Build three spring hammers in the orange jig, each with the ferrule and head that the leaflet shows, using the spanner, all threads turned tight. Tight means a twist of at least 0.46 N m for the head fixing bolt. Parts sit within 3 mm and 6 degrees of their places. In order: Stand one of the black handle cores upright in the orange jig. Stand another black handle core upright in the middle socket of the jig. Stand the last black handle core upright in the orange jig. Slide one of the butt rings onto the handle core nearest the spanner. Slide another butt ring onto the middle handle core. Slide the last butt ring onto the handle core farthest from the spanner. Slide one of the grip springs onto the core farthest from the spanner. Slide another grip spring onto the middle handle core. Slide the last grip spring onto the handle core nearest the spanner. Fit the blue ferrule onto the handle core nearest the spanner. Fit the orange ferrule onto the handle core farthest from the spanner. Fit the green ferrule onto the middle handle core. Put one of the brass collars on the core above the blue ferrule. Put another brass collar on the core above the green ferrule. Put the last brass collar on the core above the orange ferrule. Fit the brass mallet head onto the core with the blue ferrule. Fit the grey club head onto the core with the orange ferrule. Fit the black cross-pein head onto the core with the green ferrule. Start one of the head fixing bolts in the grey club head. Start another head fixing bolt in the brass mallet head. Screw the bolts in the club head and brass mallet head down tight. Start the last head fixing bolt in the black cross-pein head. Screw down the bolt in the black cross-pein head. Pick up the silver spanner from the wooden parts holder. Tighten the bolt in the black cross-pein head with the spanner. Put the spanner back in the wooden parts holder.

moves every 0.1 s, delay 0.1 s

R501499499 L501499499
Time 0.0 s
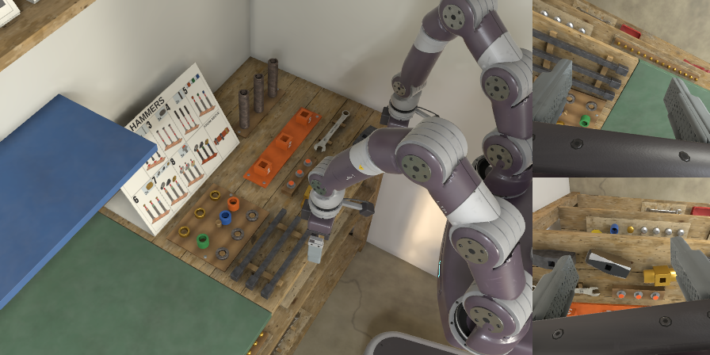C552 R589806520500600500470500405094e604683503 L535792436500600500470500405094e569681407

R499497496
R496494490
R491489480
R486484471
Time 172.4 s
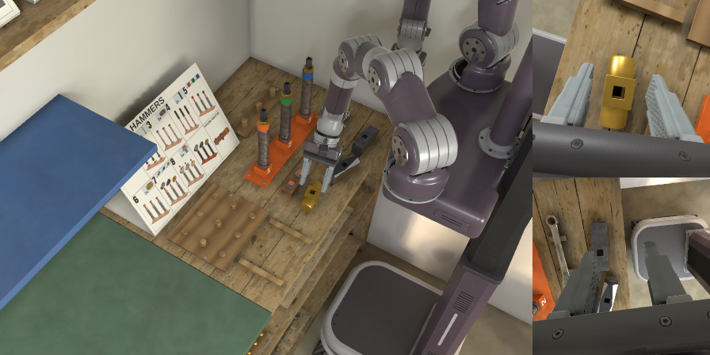C552 R602801576508599515589500454046e602676562 L538843512479585452408500540055e558728519

hold
L499510501
L498521502
L498523501
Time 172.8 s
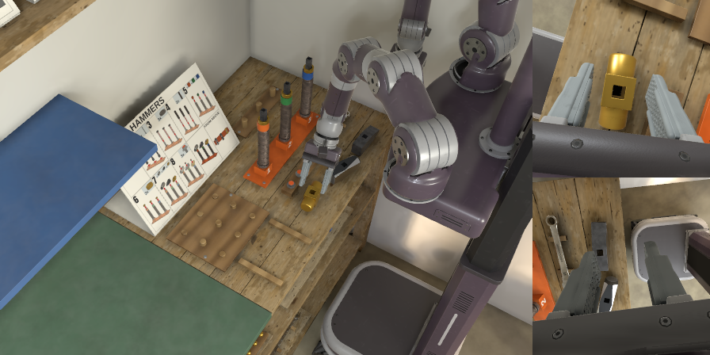C552 R602801576508599515589500454046e602676562 L538846513479586453408500540055e558730519

L499519501
L500517500
L501515499
L500509499
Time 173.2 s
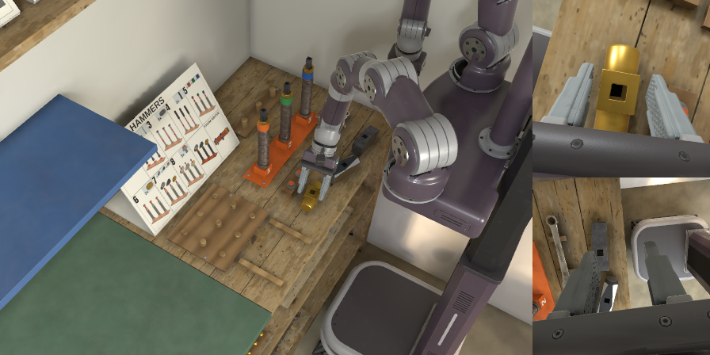C552 R602801576508599515589500454046e602676562 L538855513479585452408500540055e558740518

hold
hold
L501499499501500500460
L501499499501500500460
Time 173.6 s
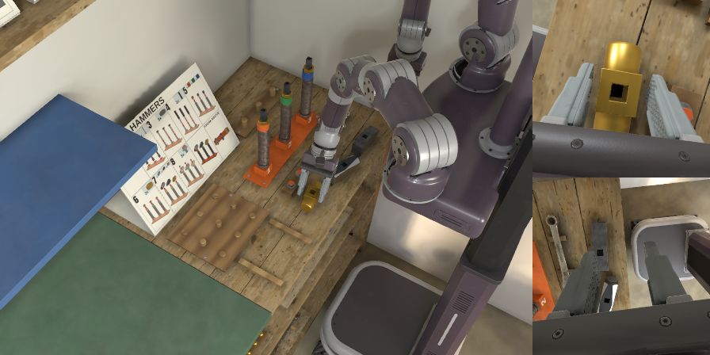C552 R602801576508599515589500454046e602676562 L537856513479586453409500540055e558742518

L500499499500500500460
L500499499500500500490
L500499499500500500490
L500499499500500500490
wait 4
L500489499
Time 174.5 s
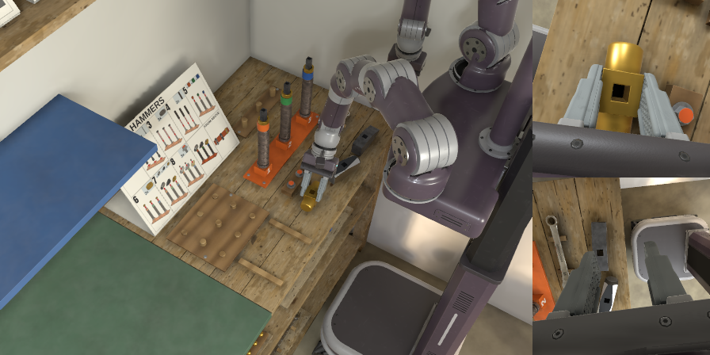C552 R602801576508599515589500454046e602676562 L538856513479586453409500540038e558742518

L500477502501501499500
L502462512501504499500
L504449523501508498500
L504443531503516497500
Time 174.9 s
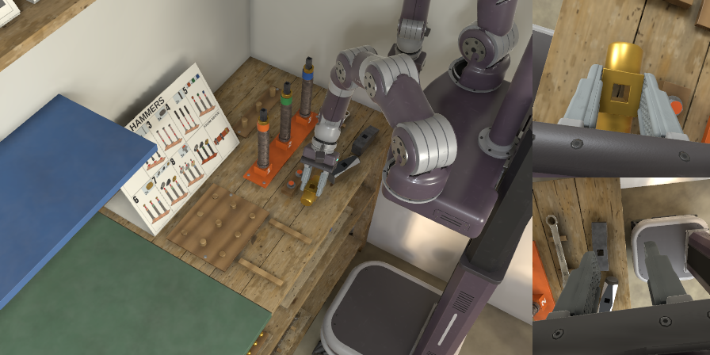C552 R602801576508599515589500454046e602676562 L538848515479587455410501543038e559733519

L502442535504523495500
L502443536504527495500
L501443537505530496500
L500444538504531497500
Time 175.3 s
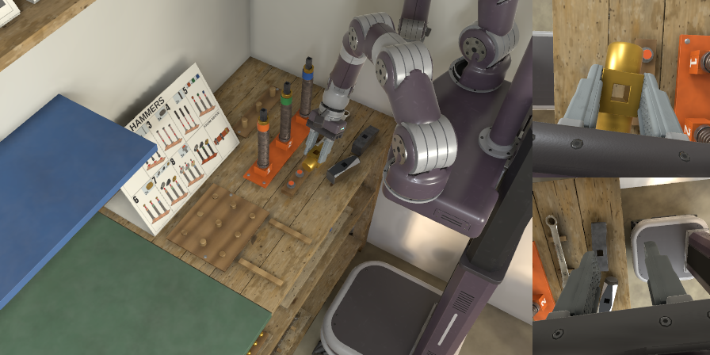C552 R602801576508599515589500454046e602676562 L539826530473590467427503568038e563711520

L499445539504531498500
L499447540503530499500
L498447544503530501500
L497451546502530502500
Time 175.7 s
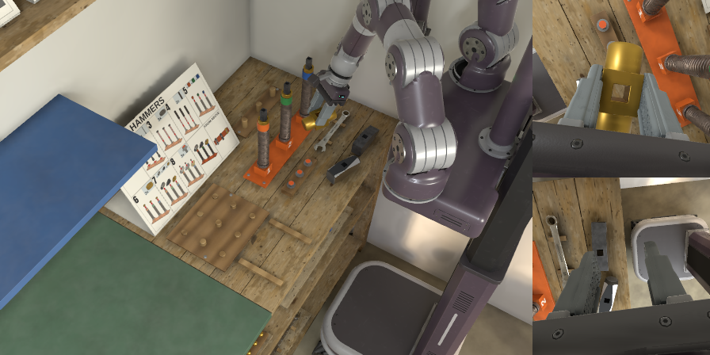C552 R602801576508599515589500454046e602676562 L539803547466593487465501594038e568693516

L496455549502531503500
L494461554503531505500
L494469557502530506500
L493480559501529507500
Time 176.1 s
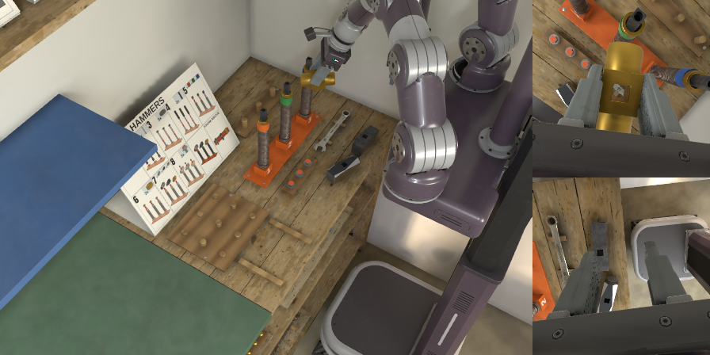C552 R602801576508599515589500454046e602676562 L537786568460591506510498599038e570685515

L492490560502528508500
L494503546502522507500
L496509531502515505500
L499507513501508503500
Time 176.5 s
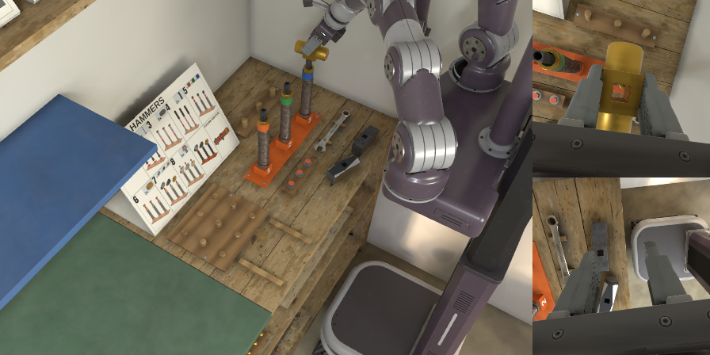C552 R602801577508599515589500454046e602676562 L534783593457587524547500588038e570695521

hold
L502497498
hold
hold
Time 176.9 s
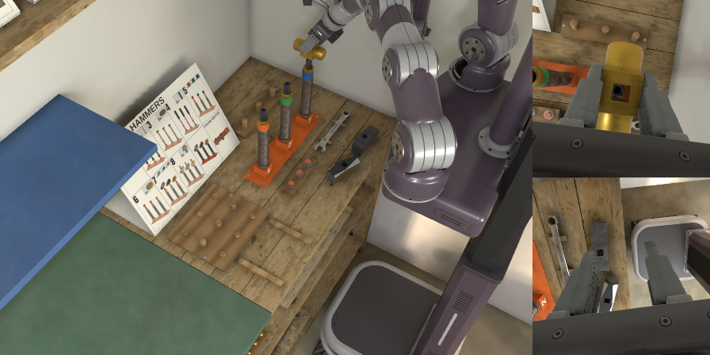C552 R602801576508599515589500454046e602676562 L534785596456586527554500584038e570699522

L501499499
L501502499
L502504499
L502504498
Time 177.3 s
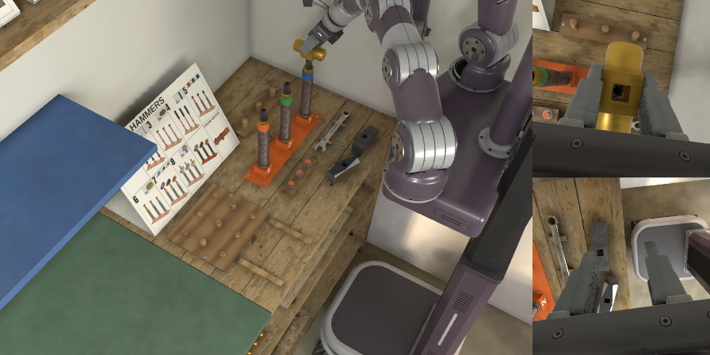C552 R602801576508599515589500454046e602676562 L534787597456586527553500585038e570700523

L501503498
L501503498
hold
hold
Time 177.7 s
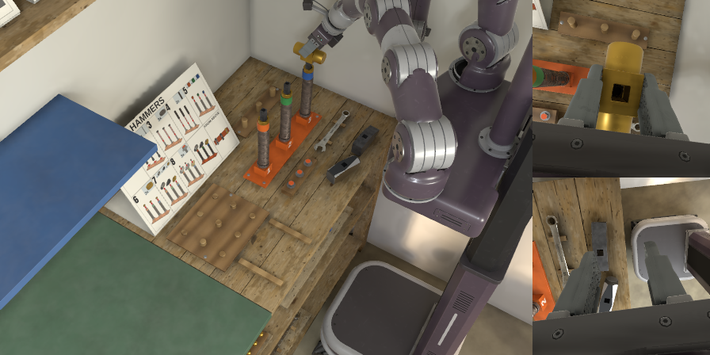C552 R602801576508599515589500454046e602676562 L534789597456586527553500585038e570702523

L501496498
hold
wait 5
L501503497
L501510497501499500500
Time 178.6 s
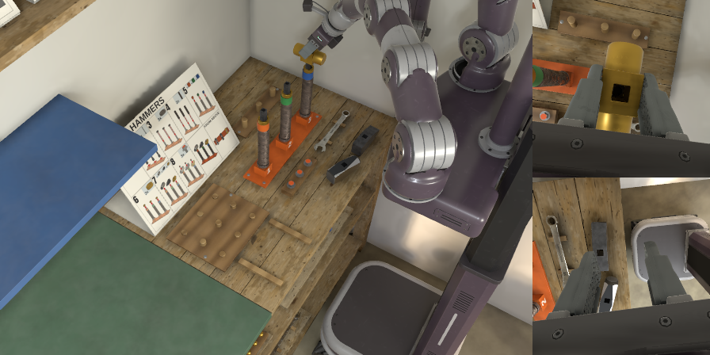C552 R602801576508599515589500454046e602676562 L534790597456586527553500585038e570703523

L501514497
L501512499500499500500
L502506498500499500500
hold
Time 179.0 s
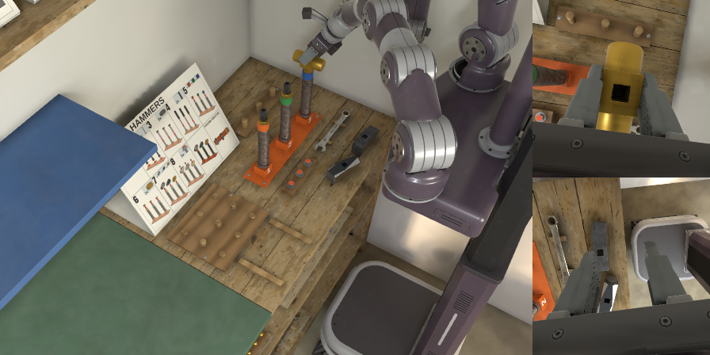C552 R602801576508599515589500454046e602676562 L534797597456586527552500585038e570708525

hold
hold
hold
L501499498500500500516
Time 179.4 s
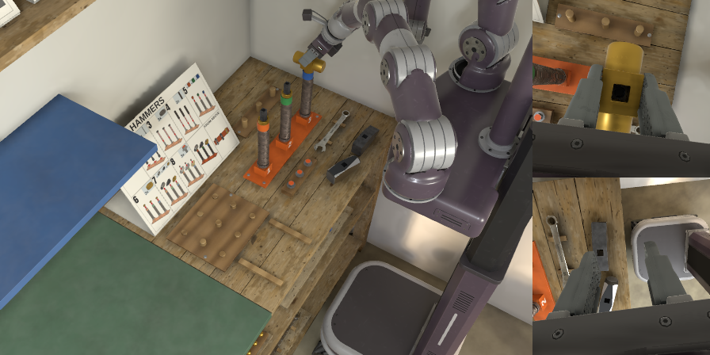C552 R602801576508599515589500454046e602676562 L534797597456586527552500586038e570708525

hold
L501499498
hold
hold
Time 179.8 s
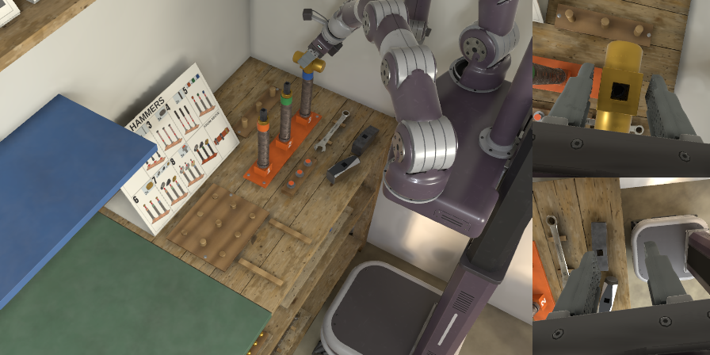C552 R602801576508599515589500454046e602676562 L534797597456586527552500586054e570708525

hold
hold
hold
hold
L501490498
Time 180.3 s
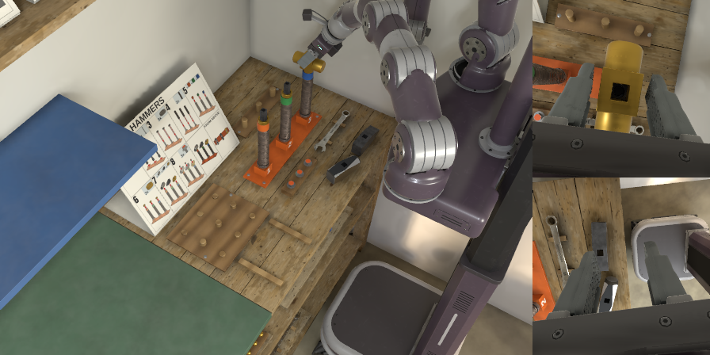C552 R602801576508599515589500454046e602676562 L534797597456586527552500586054e570708525

L500480497
L495467490
L490457482
L484451474
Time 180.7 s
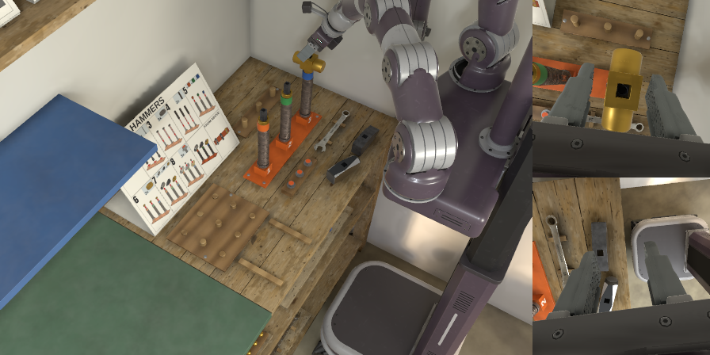C552 R602801576508599515589500454046e602676562 L533788594456586527552500585054e569702523

R500499498500501500508 L481450467
R499501497501505499500 L478451464
R497503495502511497500 L477452463
R494506491502521494500 L477453462
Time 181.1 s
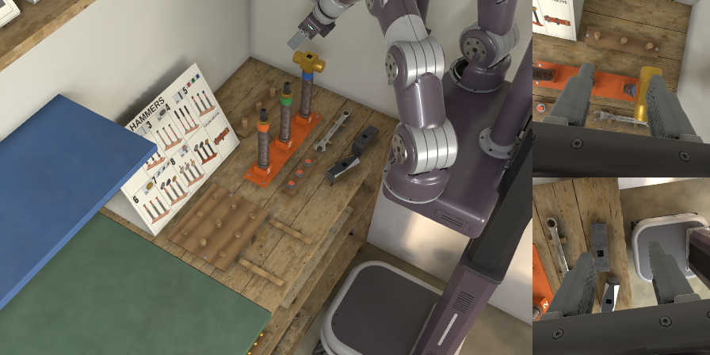C552 R602802576510598515586499450054e601676563 L524767582456586527552499585054e566681512

R492509488503530492500 L478453462
R490510487504534491500 L478453462
R489511486503535490500 L478453462
R490511484502536489500 L478451461
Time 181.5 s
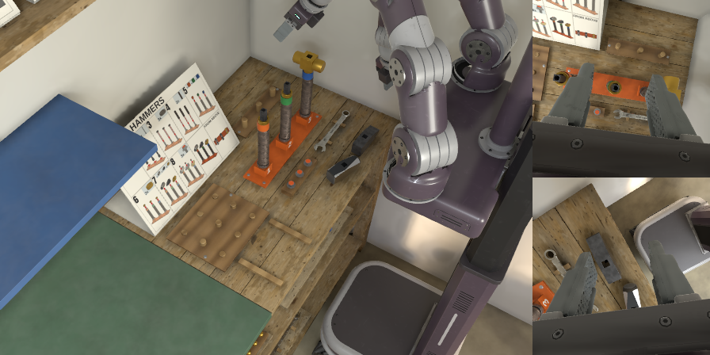C552 R598806571527596511557493418054e584681565 L515748566456586527552499585054e564665497

R490512484502536489500 L479451461
R489512483501536489500 L480451462
R488511482500537488500 L481453464
R487511481499537488500 L484461470
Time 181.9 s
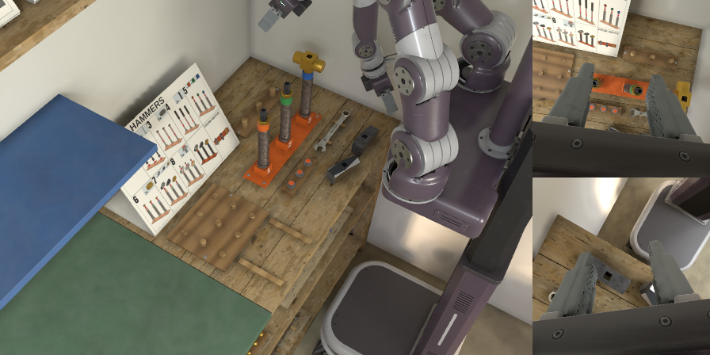C552 R593811564545589493506489401054e571690567 L505727551456586527552499585054e564654481

R485511481498537489500 L488472477
R485511482498538490500 L493485487
R485510483498538490500
R485510483498538491500
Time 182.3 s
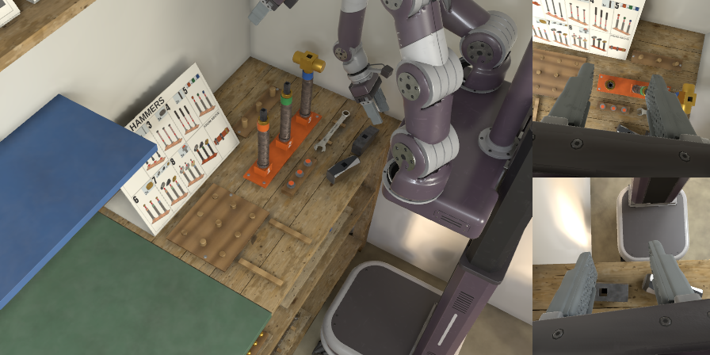C552 R587816556547580464452490413054e568701571 L501718543456586527552500585054e565650473

R484511483498538492500
R483512483498539492500
R483512483498539493500
R482512484500539494500
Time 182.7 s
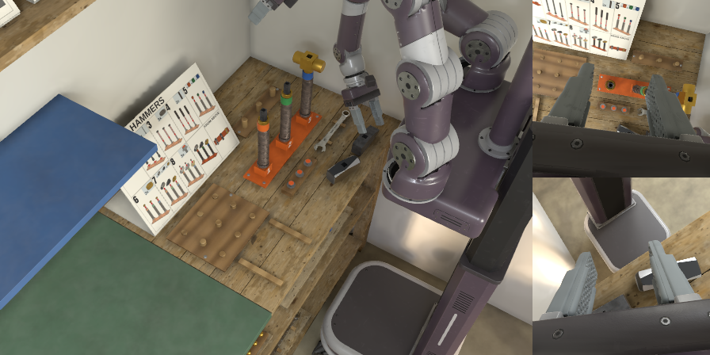C552 R579821549530574439412496452054e570710577 L501718544456586527552500586054e565650473

R482513486501539495500
R483514488502539496500
R483515489503540496500
R484516490505539497500
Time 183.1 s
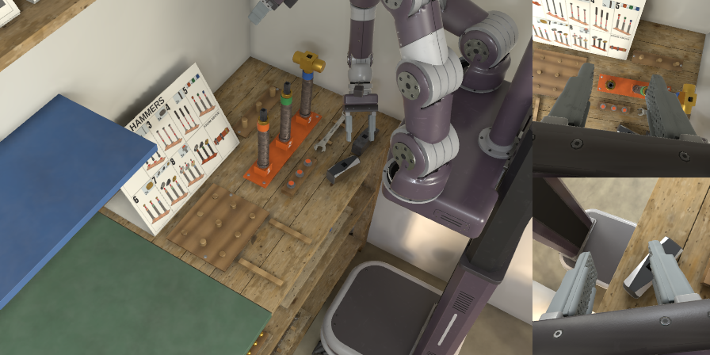C552 R571828543498573432400503506054e573716582 L501718544456586527552500586054e565650473

R485517492507538497500
R486518494509538497500
R488519496510536497500
R493521498509530497500e487519480
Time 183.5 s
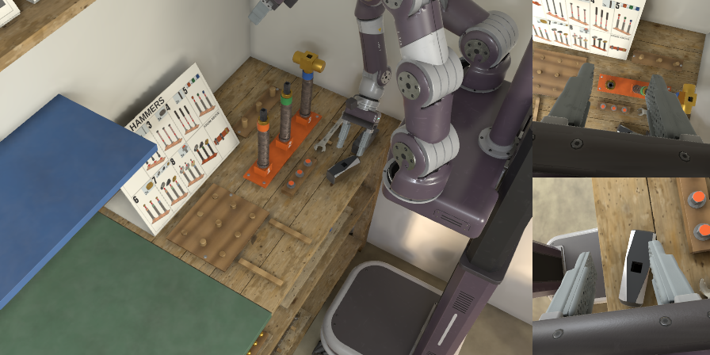C552 R563835540467579449419504558054e573722580 L501718544456586527552500586054e565650473

R496520500507521498500
R499512500504511499500
hold
hold
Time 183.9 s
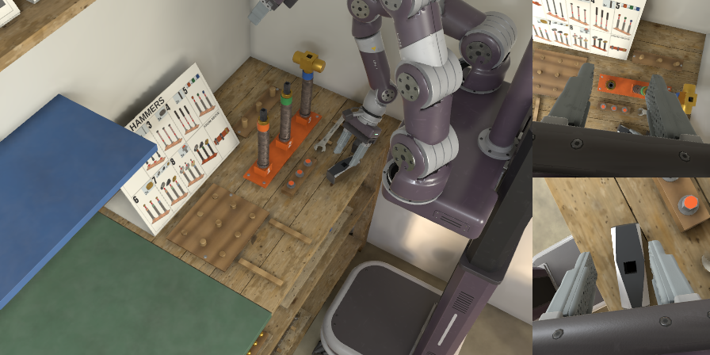C552 R561842540458584465436500577054e569729573 L501718543456586527552500586054e565651473

R501499499
hold
hold
R500500499
hold
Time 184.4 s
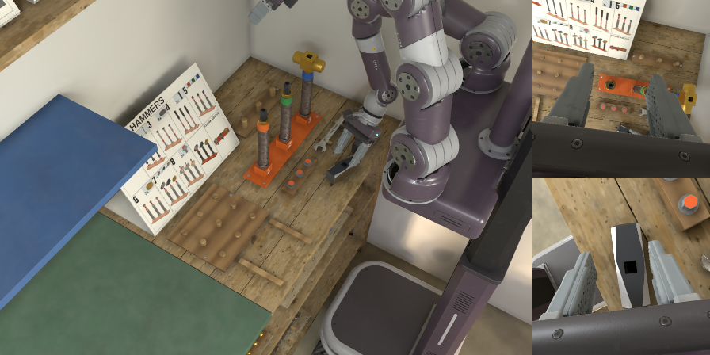C552 R561842540458584465436500577054e569729573 L501718544456586527552500586054e565651473

R500499499
hold
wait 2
R499510500501501500500
R498521501501502500500
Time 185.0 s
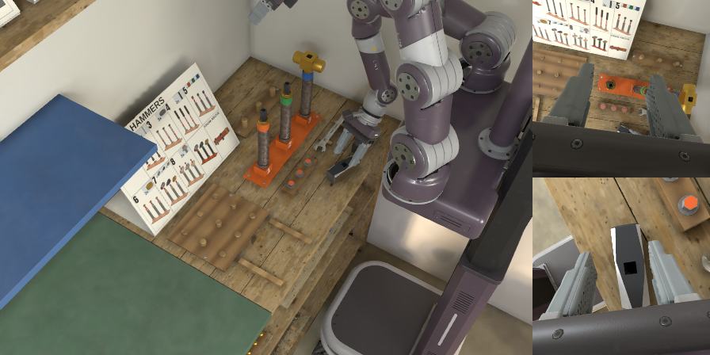C552 R561842540458584465436500577054e569729573 L501718544456586527552500586054e565651473

R499523501500502500500
R499520501500502500500
R500517500
R501515499
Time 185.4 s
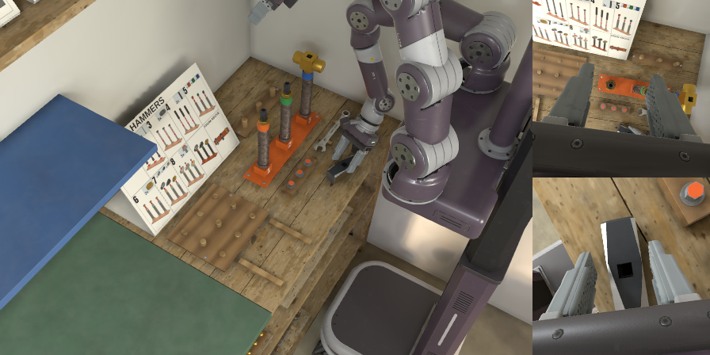C552 R560851541457584466438500579054e569737572 L501718544456586527552500586054e565651473

R501508499
hold
hold
R500500500501500500460
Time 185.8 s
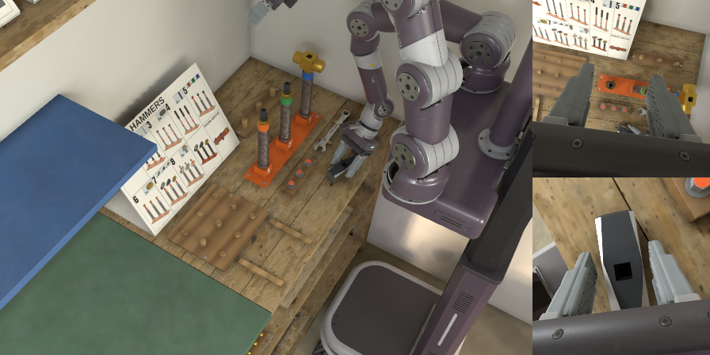C552 R560856541457584466438500579054e570741571 L501718544456586527552500586054e565651473

R500500500501500500460
R501499499500500500461
hold
hold
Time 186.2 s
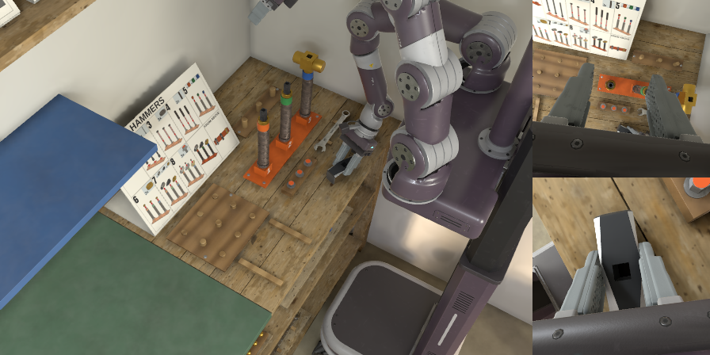C552 R560856541457584467438499579037e570741571 L501718544456586527552500586054e565651473

hold
R501490499500499500500
R500479498500495501500
R496469497499481506500
R495462494498465511500
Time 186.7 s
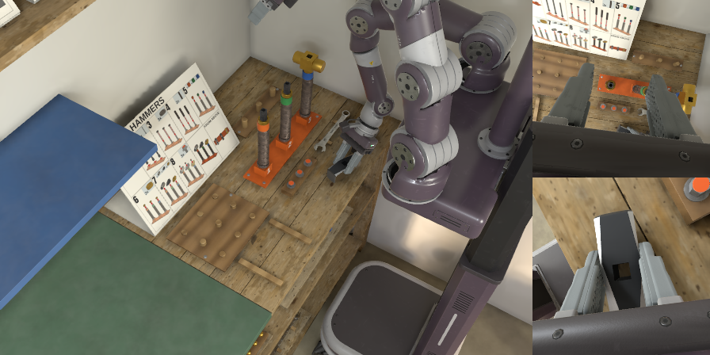C552 R560852540458584466436499577037e569738571 L501718544456586527552500586054e565651473

R493460494498454516500
R493462494499449518500
R493464496500447518500
R493464497501445518500
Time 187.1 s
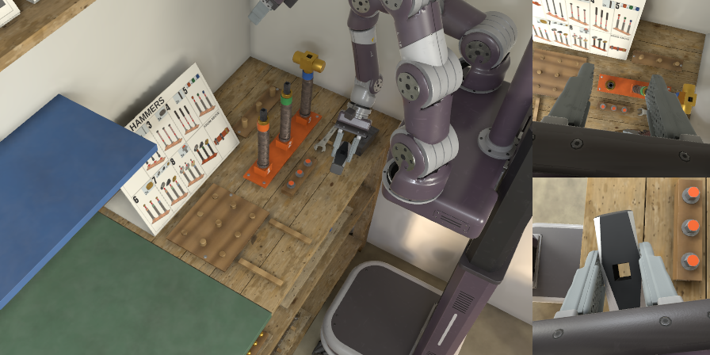C552 R558838537472576442405485526037e569725576 L501718544456586527552500586054e565651473

R493465498503446519500
R493466499503446519500
R492467501504445518500
R491469502504445518500
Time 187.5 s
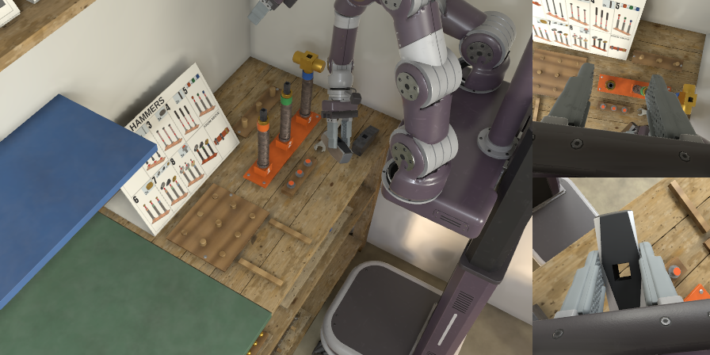C552 R556824536505576435422462450037e564712568 L501718544456586527552500586054e565651473

R489469503504446518500
R488469505505446518500
R486468505505445517500
R485468505506445516500 L502499499
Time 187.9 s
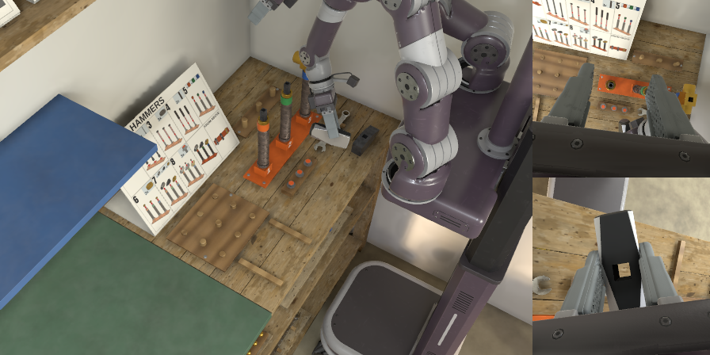C552 R552812538530586458493458410037e561700554 L500718544456586527552500586054e565651473

R482467506506445517500
R480467506507445516500
R478468505508445515500
R476469504509445515500
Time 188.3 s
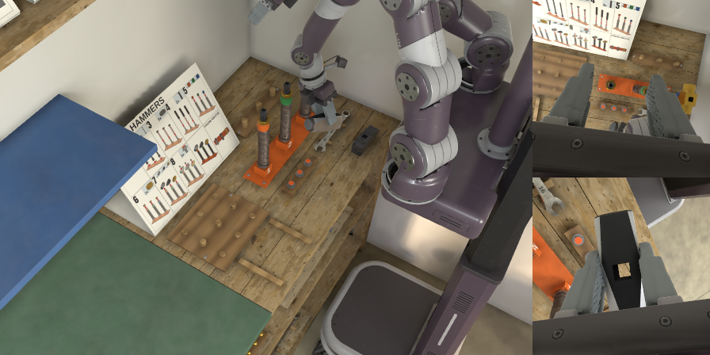C552 R545801541529596494570475433037e563686540 L501718544456586527552500586054e565651473

R474469503510446514500
R472468503511445513500
R470470502512446512500
R468472500514446512500
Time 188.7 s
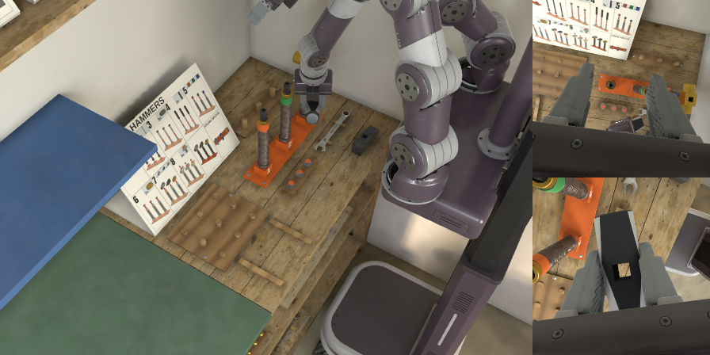C552 R534789544501597523600498503037e570675530 L501718543456586527552500586054e565651473

R466475498515449511500
R462478496514454509500e503495499 Le499501501
R454485496511464507500
R450494497508477505500
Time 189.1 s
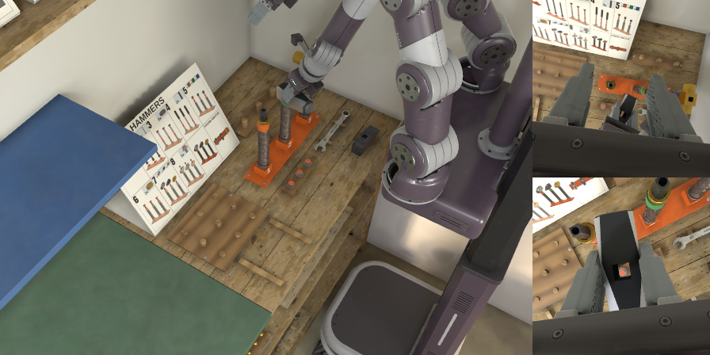C552 R518781544465588531570503571037e574670527 L501718544456586527552500586054e565651473

R457504498504488504500
R471511498
R487506498
R497498499
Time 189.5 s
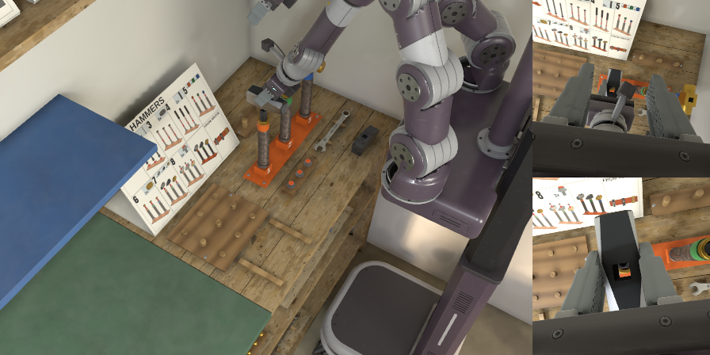C552 R501784543454584529553500585037e567679528 L500718544456586527552500586054e565651473

hold
hold
R502495500
hold
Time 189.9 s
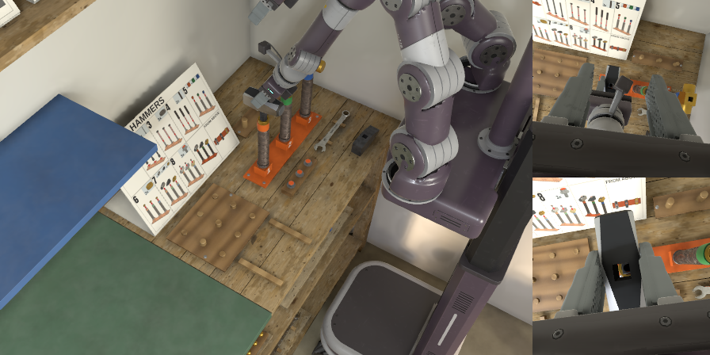C552 R500785543454584529553500585037e566680528 L501718543456586527552500586054e565651473

R502497500
R502500501
R503502501
R503503501
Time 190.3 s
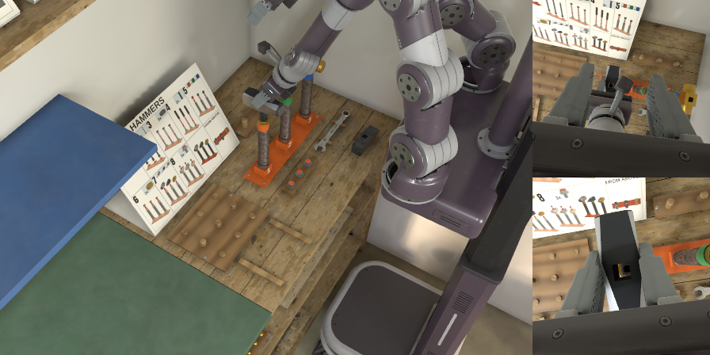C552 R499785544454584529553500585037e566680528 L500718543456586527552500586054e565651473

R502503500
R502503500
R503501499
hold
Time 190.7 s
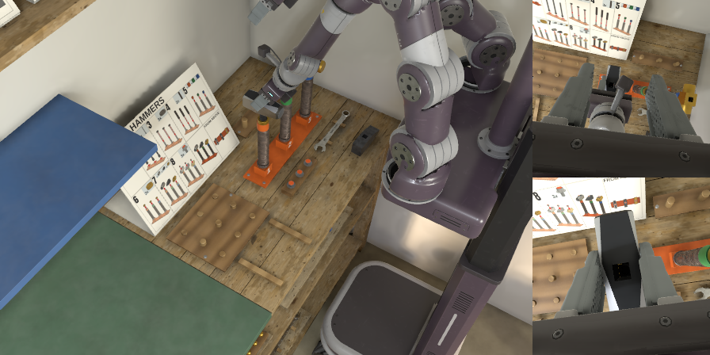C552 R499788544454584529553501585037e565683528 L500718543456586527552500586054e565651473

hold
hold
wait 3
R503496500
hold
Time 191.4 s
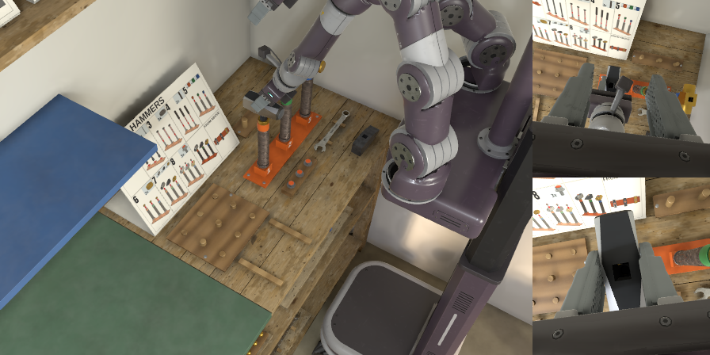C552 R499789544454584529553501585037e564683528 L500718543456586527552500586054e565651473

R503496500
R503496500501500500500
hold
hold
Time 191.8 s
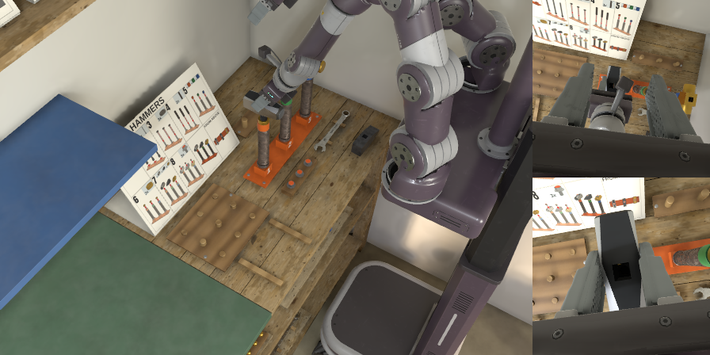C552 R500789544454584529553500585037e565683528 L500718543456586527552500586054e565651473

R503503499500499500500
R503510499500498500500
R503514500500498500500
R503512500500498500500
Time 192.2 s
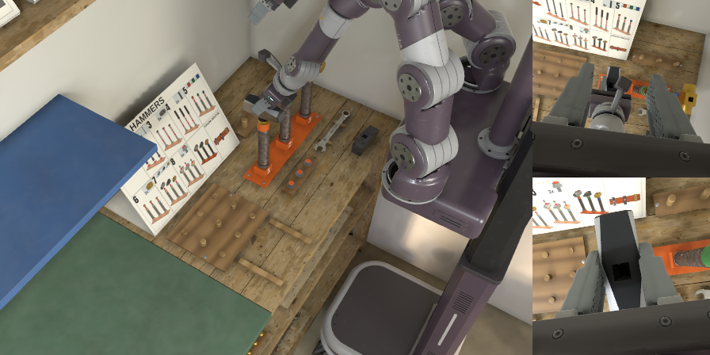C552 R499793544454584528552500586037e564685528 L500718543456586527552500586054e565651473

R503506499
hold
hold
hold
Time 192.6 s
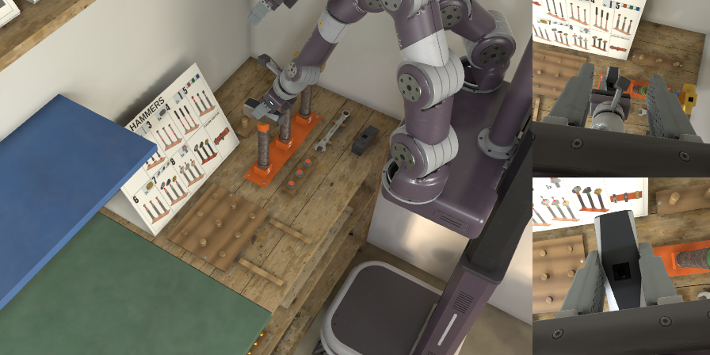C552 R499796544453584527551500586037e562688529 L501718543456586527552500586054e565651473

hold
R502500501500500500517
hold
hold
hold
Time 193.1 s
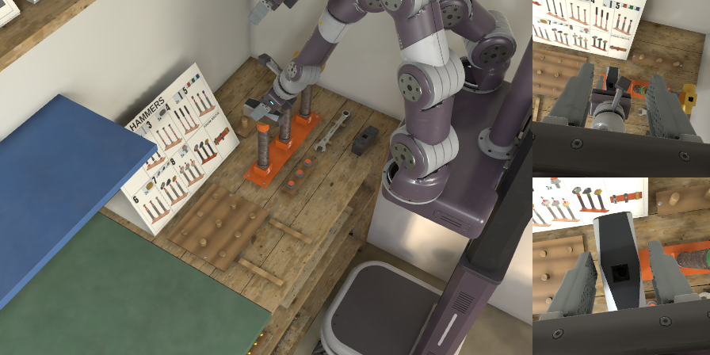C552 R499796544453584527551501586054e562688529 L501718543456586527552500586054e565651473

hold
hold
hold
R502490500
R504480501499504500510
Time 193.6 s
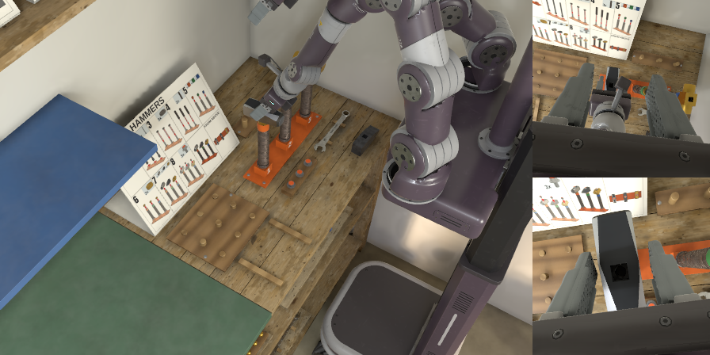C552 R500796544453584527551500586054e562688529 L501718543456586527552500586054e565651473

R517475504496517500500
R532476507492532499500
R544484510489545498500
R552494511487554498500
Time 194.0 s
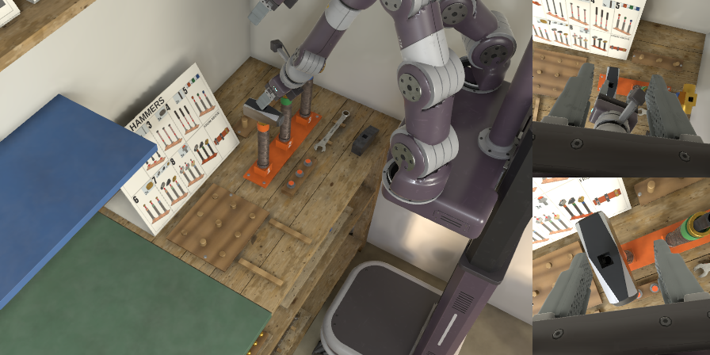C552 R508786546463587533575507566064e567679528 L501718543456586527552500586054e565651473

R554505512487558498500
R553513513489559498500
R550520512490559497500
R548524511491559497500
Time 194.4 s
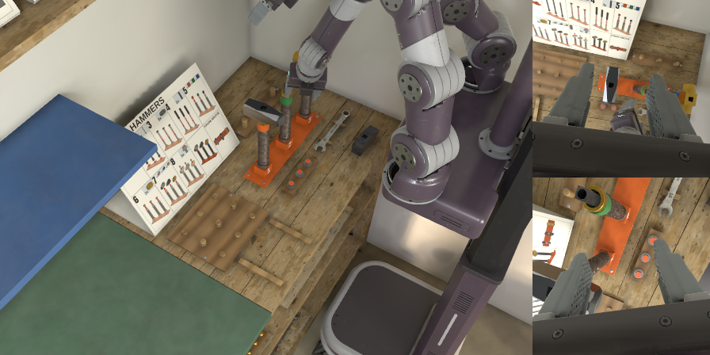C552 R530789551494594534598511487064e569675530 L501718543456586527552500586054e565651473

R544527509492559497500
R540528508492559496500
R537529508493559496500
R536530508494558495500
